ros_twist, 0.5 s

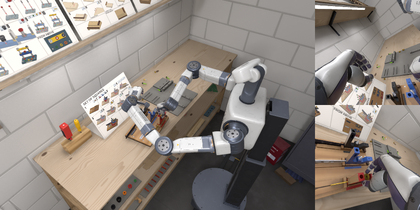R 549 -45 94, 0 0 -100, 75 -67 0, 9, tips 14 30 124, 15 65 125, 7 44 70, -10 40 62, -21 39 56. L 684 -19 264, 10 -57 -82, -14 80 -58, 18, tips 15 -31 124, 21 -64 125, 4 -63 125, -12 -64 122, -27 -66 110. Base. Camera 172 970 1253, 26 -67 -70, -93 -36 -1

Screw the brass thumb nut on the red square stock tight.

right_twist: {linear: {x: 0.000, y: -0.001, z: 0.000}, angular: {x: -0.01, y: 0.00, z: 2.09}}
right_gripper: {position: 0.012}
right_thumb: {thumb_x: 0.002, thumb_y: -0.004, thumb_z: 0.000}
right_index: {index_x: -0.002, index_y: 0.000, index_z: 0.000}
right_middle: {middle_x: 0.000, middle_y: 0.000, middle_z: 0.004}
right_ring: {ring_x: 0.000, ring_y: 0.000, ring_z: 0.004}
right_little: {little_x: 0.000, little_y: 0.000, little_z: 0.000}
left_twist: {linear: {x: 0.000, y: 0.000, z: 0.000}, angular: {x: 0.00, y: 0.00, z: 0.00}}
left_gripper: {position: 0.018}
left_thumb: {thumb_x: 0.000, thumb_y: 0.000, thumb_z: 0.000}
left_index: {index_x: 0.000, index_y: 0.000, index_z: 0.000}
left_middle: {middle_x: 0.000, middle_y: 0.000, middle_z: 0.000}
left_ring: {ring_x: 0.000, ring_y: 0.000, ring_z: 0.000}
left_little: {little_x: 0.000, little_y: 0.000, little_z: 0.000}
cmd_vel: {linear: {x: 0.000, y: 0.000}, angular: {z: 0.000}}
